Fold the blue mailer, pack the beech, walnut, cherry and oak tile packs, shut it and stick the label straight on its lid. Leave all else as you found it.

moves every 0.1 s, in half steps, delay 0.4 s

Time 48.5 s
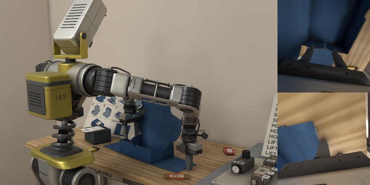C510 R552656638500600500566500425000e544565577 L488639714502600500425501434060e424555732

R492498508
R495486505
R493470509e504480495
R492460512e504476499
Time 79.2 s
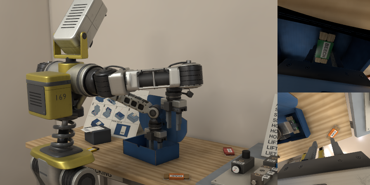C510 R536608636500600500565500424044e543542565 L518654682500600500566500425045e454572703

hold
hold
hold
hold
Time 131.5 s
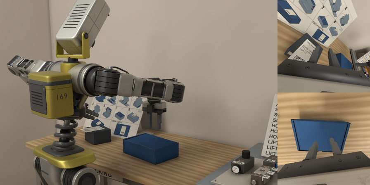C510 R517622691500600500582500443040e534565621 L439619748579546541561444444030e344544717

R505498504500512500500 L504496495496510499500
R505498504500512500500 L504496493496512499500
R505498504500512500500 L504496493498512499500
R505498505500512500500 L504496493498512499500
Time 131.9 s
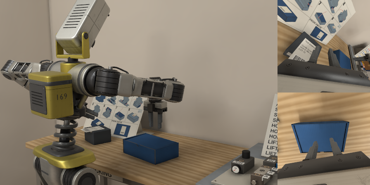C510 R518621692500600500577500436040e534564622 L439619746582547533556443440030e338551710

R505498505500512500500 L504496493496512499500
R503498503501510498500 L502496494496512499500
R503498503501510498500 L501496490494514498500
L500496484488524497500e504518499
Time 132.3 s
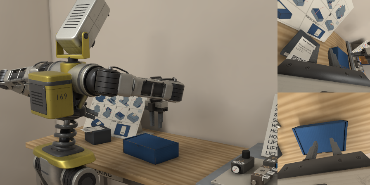C510 R520621693500600500571500429040e533564622 L440618745585547525551442437030e334562702

L498496479483530493500e508512508
L493498479480524490500e507504510
L489504480478514488500e503480518
L483512485477502485500e503460526
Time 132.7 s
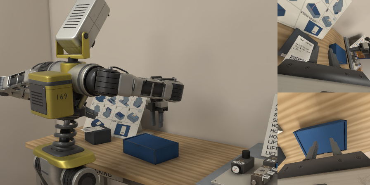C510 R521620694500600500565500424040e533564623 L440617743587547513543438434030e334568700

L479516492475490485500e505452528
L478520498477480485500e504452524
L477522502478474488500e508456525
L476522504478470488500e514460531
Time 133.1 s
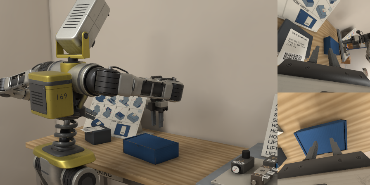C510 R520620694500600500565500424040e533564623 L438618738591540493528426439030e335564703

L476522506478468488500e519468534
L475524508478466488500e525476538
L473528507477462487500e533484545
L466534509473454484500e546496552
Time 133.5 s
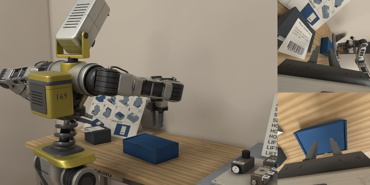C510 R520620694500600500565500424040e533564623 L433622738595530501528414458030e337555709

L457540513469446483500
L453544514467444483500
L456542509472452488500
L463540506482474499500
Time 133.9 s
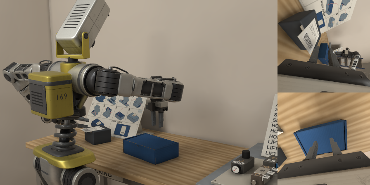C510 R521620694500600500565500424040e533564623 L427628739595523522527406481030e345551719

hold
L502498501498498499500
hold
L502500501500500500500
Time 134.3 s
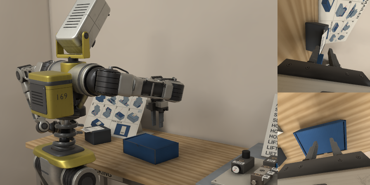C510 R521620694500600500565500424040e533564623 L418636740584521550518402510030e355556727

L505500504
L520500512e501504498
L533500517e502506501
L534500520e504506501
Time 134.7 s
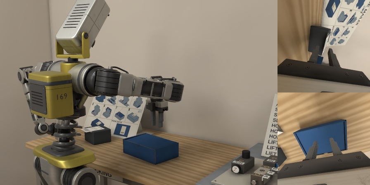C510 R520620694500600500565500424040e533564623 L418637741583521551518402511030e355556727

L531498517e504506501
L516500509
hold
hold
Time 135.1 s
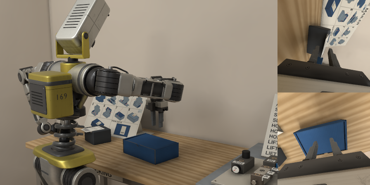C510 R521620694500600500565500424040e533564623 L423637744583521551518402511030e355557727

L500500500500500500470
hold
hold
hold
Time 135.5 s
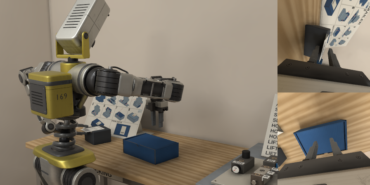C510 R521620694500600500565500424040e533564623 L426637745583521551518402511030e355558727

hold
hold
R500500500499500502500 L493468496
R499498502 L488436490
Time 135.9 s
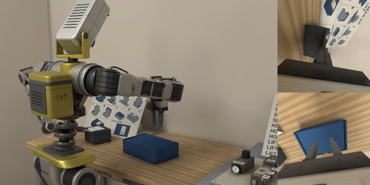C510 R520620694500600500565500424040e533564623 L426636745584520551517402511000e355558727

L493430479
Re501500498 L516444473e475466477
L546468463500498500500
L570490451500496500500
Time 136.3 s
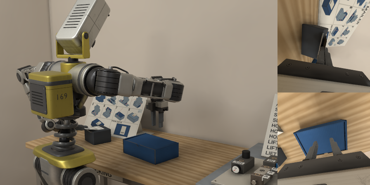C510 R521620694500600500565500424040e533564623 L425630744583521551518402511000e349552723

L582498444501496498500
L583502442500496500500
L584502442500496500500
L584502442500496500500
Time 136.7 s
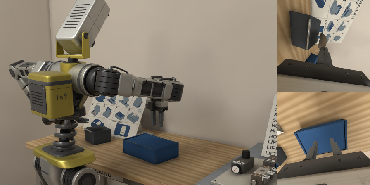C510 R520620694500600500565500424040e533564623 L433622736583521552518402511000e349551723

L584502442500494500500e593576530
L584502444e602574520
L584502444500496500500e604574506
L584502442500496500500e604574493
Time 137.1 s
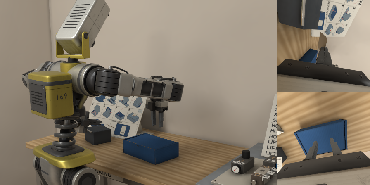C510 R520620694500600500565500424040e533564623 L451622723581521555517402512000e364566731

L584502442500496500500e603570481
L584504442500496500500e601562472
L584504442500496500500e599556463
L584504442500496500500e595548456
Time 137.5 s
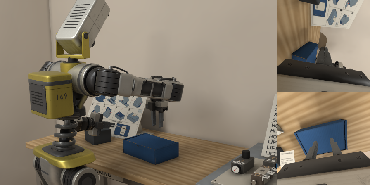C510 R520620694500600500565500424040e533564623 L470623711579521558517402512000e387583732

L583506442500496500500e580550443
L583508442500496500500e566554433
L583508442498496499500e554554424
L577506447498496499500e553540428
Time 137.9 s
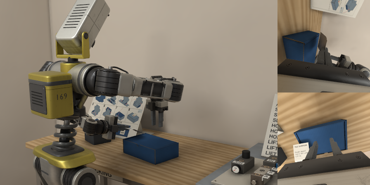C510 R520620694500600500565500424040e533564623 L488623698577521561516402513000e408595724

L548504468
hold
hold
hold
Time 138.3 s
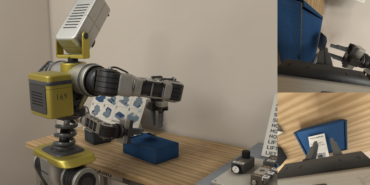C510 R520620694500600500565500424040e533564623 L506625686574521564516402514000e422606708

R498544501 L497520497
R495584503e486534506 L493538494
R495582503 L491540493
R499554502 L491532495
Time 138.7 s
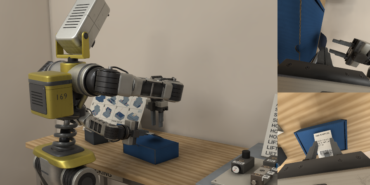C510 R520620694500600500565500424040e533564623 L508625684574521564516402514000e423607706

R500536500 L495518496
R500524500
R500512500 L500502500
hold
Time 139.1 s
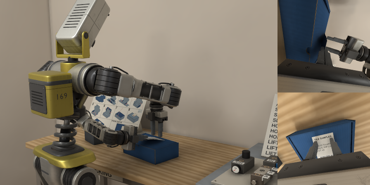C510 R520635695500600500565500424040e530571624 L506633683574521563515402514000e421609704

hold
hold
L500496500500500500513
L499492498
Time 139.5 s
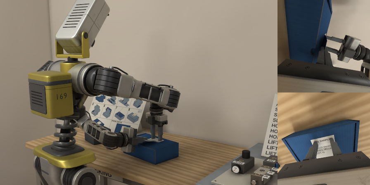C510 R520637695500600500565500424040e530572624 L506634683575521563515402514000e421609704

L486494490
L475498478e495506496
L470500473
R500506500 L467496478
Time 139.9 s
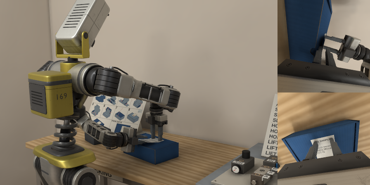C510 R520637695500600500565500424040e530572624 L506633683575521563515402514013e421609704

R499492498 L452478509e451506513
R493476494 L436458544
R473476478 L430448559
R456494463 L430446559
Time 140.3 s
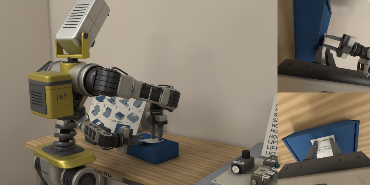C510 R520637695500600500565500424040e530572624 L499632678575521563516402514013e419611703

R469520471 L430446559e432454560
R489534489 L434450557e435450555
R499528498 L461470537
R500512500
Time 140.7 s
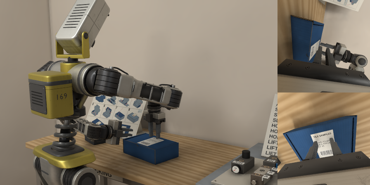C510 R514634690500600500565500424040e532572620 L485622689575521563516402514013e403606714

L501500502
hold
hold
R495492496 L502502501500500500540
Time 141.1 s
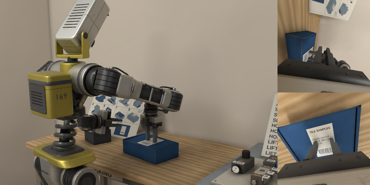C510 R513638689500600501565500424040e532574620 L476615697575521563516402514013e394599721

R489474489e510484494 L502500501500500500540
R470474473e514486487 L501500498500500500540
R455492461 L499498498500500500511
R466520472 L500500500
R488536490
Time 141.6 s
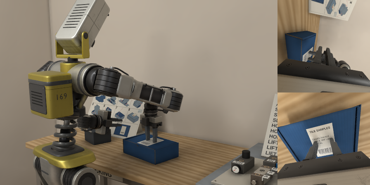C510 R512636688500600500565500424040e533572619 L476615697575521563516402514034e394599721

R498530499
R500504500
R502470499
R505428495
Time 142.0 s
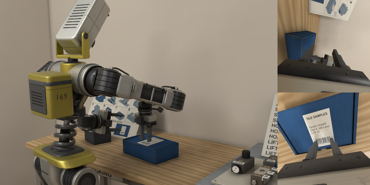C510 R505637682500600500565500424040e533574616 L476615697575521563516402514060e394599721

R517408482
R528414466
R536420458e531454457
R542422454
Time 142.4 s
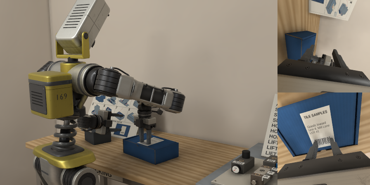C510 R506634682500600500565500424040e535571616 L476615697575521563516402514060e394599721

R542422454
R538428454
R524454473
R508484492
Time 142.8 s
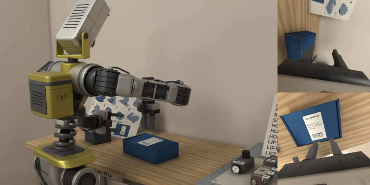C510 R512615675500600501565501424040e541562606 L476615697575521563516402514060e394599721

R500500500
hold
hold
hold
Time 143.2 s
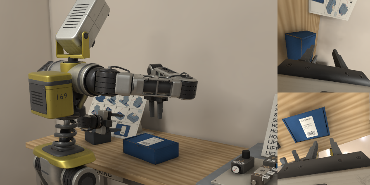C510 R518602667500600501565501424040e544557600 L476615697575521563516402514060e394599721

hold
hold
hold
hold
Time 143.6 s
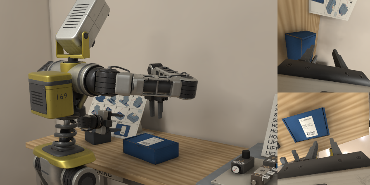C510 R518602667500600500565500424040e544557600 L476615697575521563516402514060e394599721

hold
hold
hold
hold
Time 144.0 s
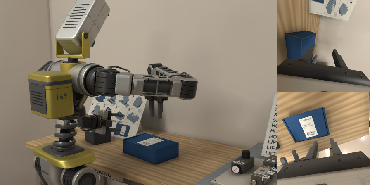C510 R518602667500600500565500424040e544557600 L476615697575521563516402514060e394599721

done
